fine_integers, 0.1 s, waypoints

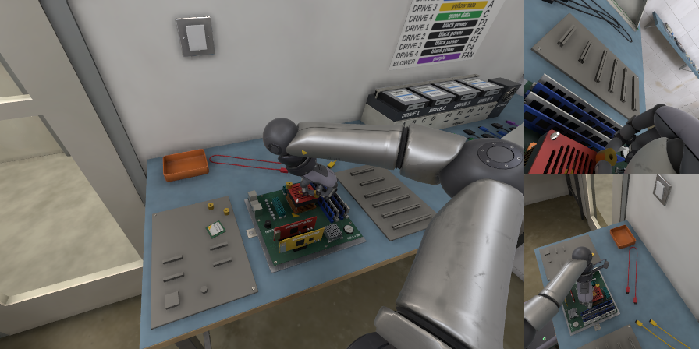R 389 -351 59, 0 0 -100, -54 -84 0, 4, tips 15 27 90, 15 49 92, 5 38 53, -8 36 47. Base. Head -30 42. Camera 123 -43 478, 64 -37 -67, -50 -87 0
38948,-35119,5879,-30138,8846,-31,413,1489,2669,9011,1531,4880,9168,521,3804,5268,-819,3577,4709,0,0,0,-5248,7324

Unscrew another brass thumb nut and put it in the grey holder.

39191,-35255,5824,-30451,-7495,8,0,1563,3422,8660,1718,3934,8636,523,3756,5295,-815,3487,4790,67,55,-5,-5269,7324
